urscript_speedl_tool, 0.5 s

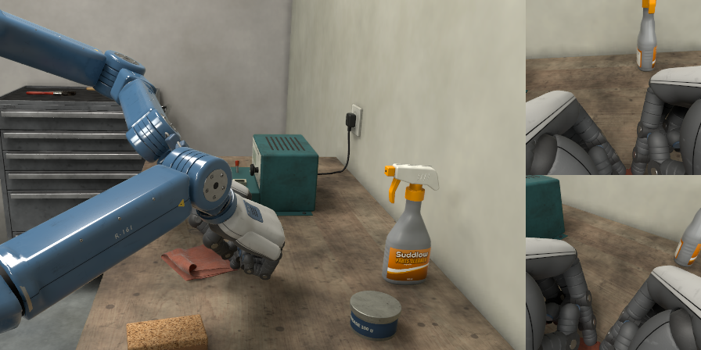R -33 452 880, -22 89 40, 94 8 34, 0, tips 30 62 114, 25 66 176, 9 62 106, -14 57 94, -32 55 85. L -46 450 915, 16 88 -45, -90 -6 -43, 0, tips 30 -63 114, 24 -70 177, 9 -62 106, -14 -57 94, -31 -55 85. Camera 469, 1 30 95, 100 -4 0

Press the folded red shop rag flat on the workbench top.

speedl(in_tool([0.004, 0.000, -0.003, 0.00, 0.00, 0.00]), a=5) # right
rq_move(255) # right
set_thumb([0.000, 0.000, 0.000]) # right
set_index([-0.002, 0.006, 0.003]) # right
set_middle([0.000, 0.000, 0.000]) # right
set_ring([0.000, 0.000, 0.000]) # right
set_little([0.000, 0.000, 0.000]) # right
speedl(in_tool([-0.001, 0.000, -0.001, 0.00, 0.00, 0.00]), a=5) # left
rq_move(255) # left
set_thumb([0.000, 0.000, 0.000]) # left
set_index([0.001, 0.012, -0.002]) # left
set_middle([0.000, 0.000, 0.000]) # left
set_ring([0.000, 0.000, 0.000]) # left
set_little([0.000, 0.000, 0.000]) # left
